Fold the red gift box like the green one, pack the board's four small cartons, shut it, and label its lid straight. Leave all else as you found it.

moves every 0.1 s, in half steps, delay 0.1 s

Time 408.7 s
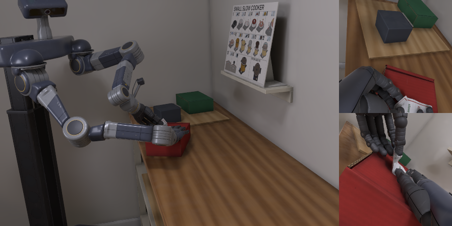C516 R494637589511589544523454586032t555604575i527645594m504655599r482646596l461621588e410597546 L481613610578563494516471406007t515465624i522440627m504444624r487444621l472444609e453542652

Ri499494508m500494507 Li499491498r500494500l500493500
Rt501497503i499493508m500494508r500498501
Ri499493508m500493508
Rt501498503i499492508 Li500499499l500497500
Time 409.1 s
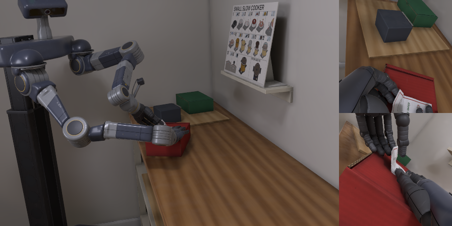C516 R494636589512589544523454586031t555604575i527644596m504655601r482646596l461621588e410597546 L481613610578563493515471406027t515473624i520428624m504433625r487433621l472433609e453542652

Rt500499503i499493507m500495506r500498502 Li501501500l500496500
Rt500499502m500494507 Li501502500
Ri499494506m500495506r500498502 Li501503501l500496500
Rm501494506 L498498507l500496500
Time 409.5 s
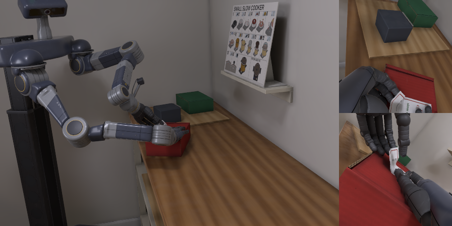C516 R494636589512589544523455586031t555603576i526643597m504654602r482645596l461621587e410597546 L481613610578562493516470406027t515474624i520429624m504433625r487433621l473431609e453542653

Rt501499502 L482496509i501503500
Rt501499501r499499502 L462492514500500498500i501503500
Rr500497504 L448492515498498499500l500499500
Rt502498501i500495505m500493506r500498503 L444494516494496501500l500502500e502492508
